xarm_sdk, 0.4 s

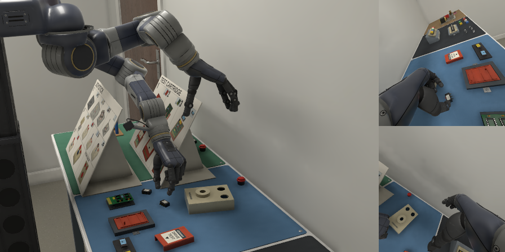R 392 -332 321, 0 0 -100, 100 0 0, 96, tips 15 -12 123, 21 106 124, 4 106 125, -13 107 122, -28 104 102. L 302 -199 56, -20 -7 -98, -34 94 0, 24, tips 15 -20 124, 16 -74 125, 6 -44 74, -10 -40 66, -22 -39 60. Base. Camera -39 -1336 666, 33 88 -34, 93 -36 -4
right.set_servo_cartesian([392.1, -332.3, 321.4, -179.9, 0.0, 90.0])
right.set_gripper_position(850)
right.move_thumb(15.0, -12.1, 123.1)
right.move_index(21.1, 105.7, 124.2)
right.move_middle(4.0, 106.3, 125.3)
right.move_ring(-12.5, 106.7, 121.6)
right.move_little(-28.1, 104.4, 102.2)
left.set_servo_cartesian([302.4, -199.3, 56.5, -179.9, -12.2, -160.4])
left.set_gripper_position(209)
left.move_thumb(15.3, -20.0, 124.3)
left.move_index(15.5, -73.7, 125.0)
left.move_middle(6.3, -43.5, 74.1)
left.move_ring(-9.9, -40.0, 66.2)
left.move_little(-21.6, -38.9, 59.9)
base.move(0.0, 0.0, 0.0)

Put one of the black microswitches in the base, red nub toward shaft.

right.set_servo_cartesian([392.2, -332.4, 321.3, -179.9, 0.1, 90.0])
right.move_thumb(14.9, -12.0, 123.1)
left.set_servo_cartesian([302.8, -198.3, 31.1, -180.0, -12.2, -159.7])
left.set_gripper_position(213)
left.move_thumb(15.1, -20.2, 124.4)
left.move_index(15.5, -73.8, 125.1)
left.move_middle(6.3, -43.5, 74.2)
left.move_little(-21.4, -38.9, 60.0)
base.move(0.1, 0.0, 0.0)
